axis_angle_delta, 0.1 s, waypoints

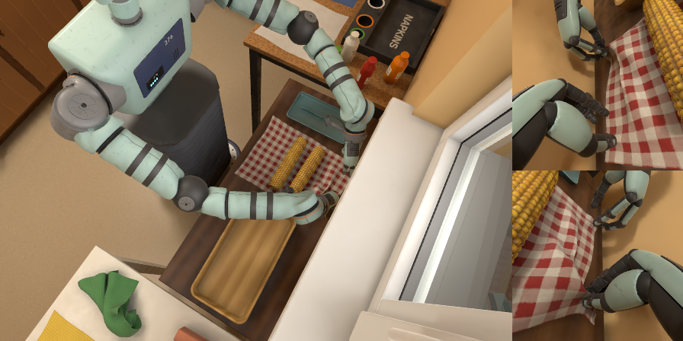R 664 -32 32, 12 -5 -99, 48 88 2, 0, tips 11 32 106, 18 42 105, 3 43 107. L 658 114 43, 12 5 -99, -49 87 -2, 25, tips 11 -20 104, 20 -57 108, 2 -60 107. Base. Camera 603 -333 984, -18 29 -94, 85 52 -1

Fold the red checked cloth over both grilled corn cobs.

right position: 0.4 0.1 -1.0; rotation: -0.04 -0.63 -0.78 0.2; thumb: 0.3 2.0 -0.8; index: -0.1 -1.3 -0.6; middle: 0.0 -0.7 -0.4
left position: 0.5 -0.1 -0.4; rotation: -0.29 -0.09 0.95 0.2; gripper: 3.7; thumb: 0.0 0.6 0.0; index: -0.1 -0.6 -0.2; middle: 0.0 -0.4 -0.1
base: 0.0 0.0 0.0
